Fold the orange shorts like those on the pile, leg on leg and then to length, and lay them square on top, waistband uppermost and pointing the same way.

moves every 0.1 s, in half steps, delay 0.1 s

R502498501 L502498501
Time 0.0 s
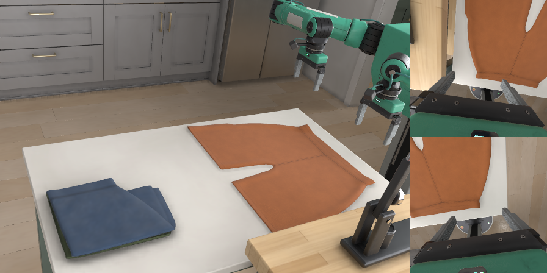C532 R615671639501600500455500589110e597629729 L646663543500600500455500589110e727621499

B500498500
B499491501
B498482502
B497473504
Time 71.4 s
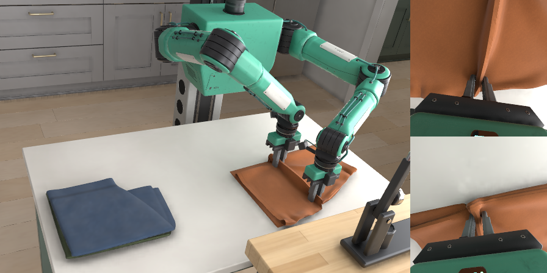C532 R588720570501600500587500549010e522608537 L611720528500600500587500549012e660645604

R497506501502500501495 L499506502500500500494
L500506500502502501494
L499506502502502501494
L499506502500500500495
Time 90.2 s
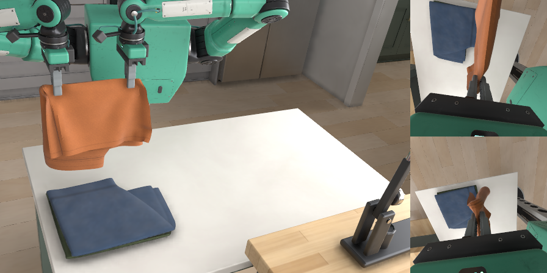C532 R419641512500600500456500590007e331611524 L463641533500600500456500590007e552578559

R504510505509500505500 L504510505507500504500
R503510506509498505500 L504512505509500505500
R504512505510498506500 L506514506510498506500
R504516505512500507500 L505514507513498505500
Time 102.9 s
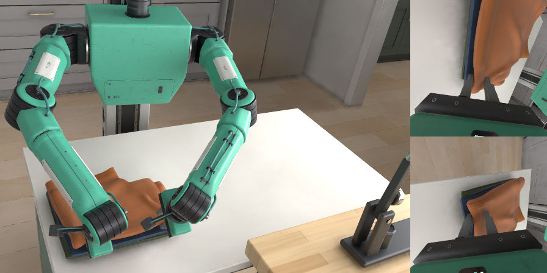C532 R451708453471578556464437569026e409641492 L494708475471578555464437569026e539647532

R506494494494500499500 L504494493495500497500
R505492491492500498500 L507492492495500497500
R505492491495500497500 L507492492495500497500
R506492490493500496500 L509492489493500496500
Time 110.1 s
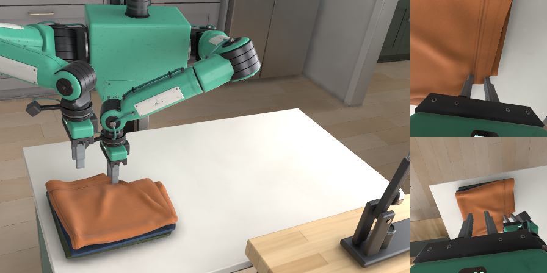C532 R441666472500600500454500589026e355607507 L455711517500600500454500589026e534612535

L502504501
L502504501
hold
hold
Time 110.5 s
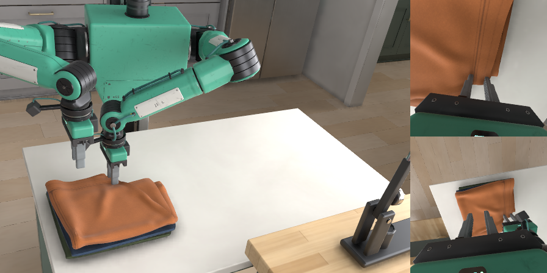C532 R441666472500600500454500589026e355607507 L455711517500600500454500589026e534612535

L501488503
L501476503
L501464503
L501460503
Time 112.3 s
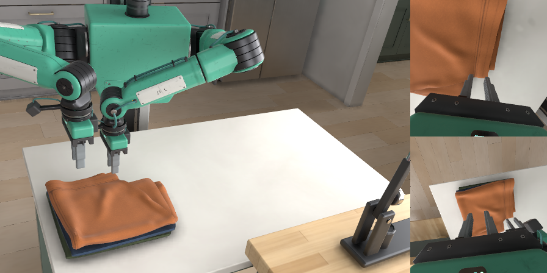C532 R441666472500600500454500589027e355606508 L455701517500600500454500589026e537606537

R489490524498500499540 L511460509500500500540
R486488529498500499540 L510454510500500500540
R484490532500500500533 L511450513500500500540
R484490537 L517448514500500500540e520470518
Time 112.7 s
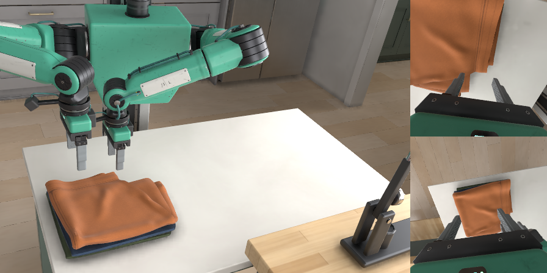C532 R438664477500600499454501589108e350606510 L457692519500600500454500589066e541601540

R481490542 L521446516500500500540e522468522
R477488544 L523446520500500500520e527472522
R475488548 L524446523e528474523
R474488550 L526446524
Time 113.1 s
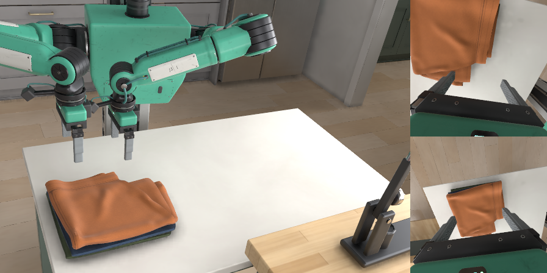C532 R434663485500600499454501589110e344606514 L461681522500600500454500589110e546594545

R474488554e470498524 L528448528
R474488554 L531450531
R474488554 L533454535
R474490554 L531458534
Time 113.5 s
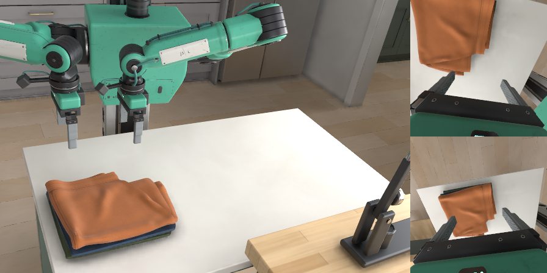C532 R428660496500600499454501589110e337607520 L467671528500600500454500589110e554589552

R474490550 L531464531
R476492546 L529468530
R481494542 L525472528e523484525
R485494535 L522478526
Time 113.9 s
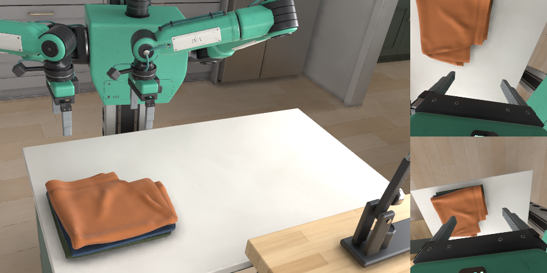C532 R422659506500600500454501589110e330609525 L473663534500600500454500589110e561585558

R490494522 L513486517
hold
hold
hold
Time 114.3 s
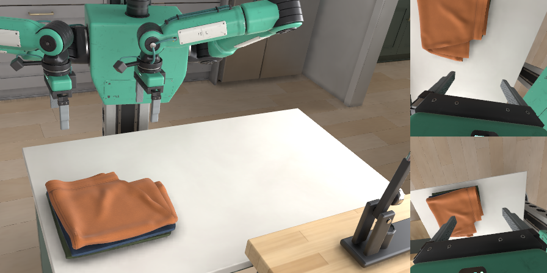C532 R420658510500600500454500589110e329609526 L475661536500600500454500589110e562584559

hold
hold
hold
hold
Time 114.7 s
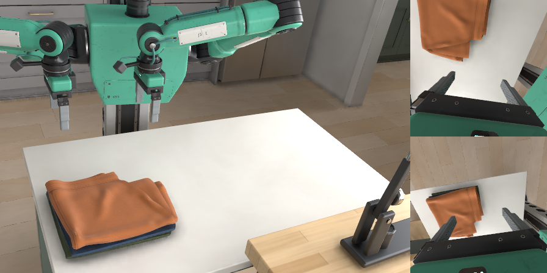C532 R420658510500600500454500589110e329609526 L475661536500600500454500589110e562584559

hold
hold
hold
hold
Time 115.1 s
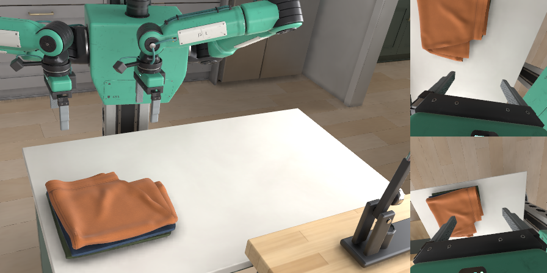C532 R420658509500600500454500589110e329609526 L475661536500600500454500589110e562584559

done
